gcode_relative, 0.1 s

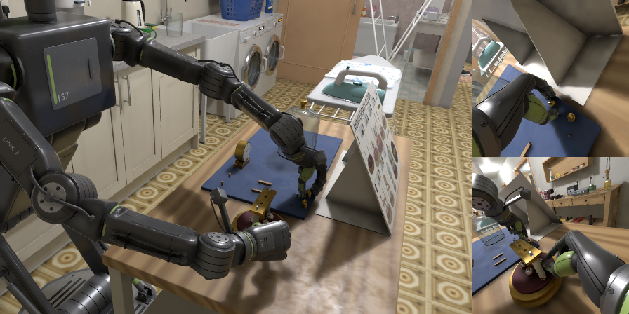R 633 -11 52, -25 80 -55, 88 42 21, 0, tips 15 37 124, 16 57 126, 6 44 75, -10 40 66, -21 39 59. L 666 223 28, 0 -1 -100, -50 -87 1, 26, tips 14 -26 124, 23 -67 126, 7 -67 126, -10 -40 66, -21 -39 59. Base. Camera 814 -677 596, -34 81 -47, 91 41 6

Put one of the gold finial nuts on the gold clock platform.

T1 G91 G1 X0.0 Y0.0 Z0.0 A0.0 B0.0 C0.0 S0.4
T2 G91 G1 X0.1 Y0.7 Z-2.4 A0.0 B0.0 C0.0 S26.0
